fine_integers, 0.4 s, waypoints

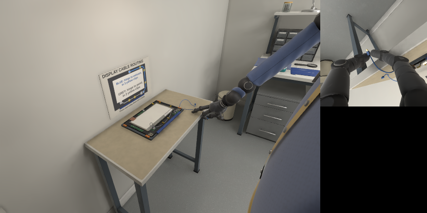R 618 -544 792, 60 -5 -80, 56 74 38, 47, tips 0 -22 176, 15 0 171, -15 93 176. Base. Camera 164 330 1468, 61 -59 -52, -72 -70 -5
61831,-54378,79244,9315,23284,2428,4653,0,-2236,17625,1517,50,17056,-1517,9284,17589,0,0,0

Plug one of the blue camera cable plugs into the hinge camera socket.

61801,-54321,79129,9264,23383,2293,3116,0,-2224,17627,1517,-7,17024,-1517,8284,18189,-3,2,-2
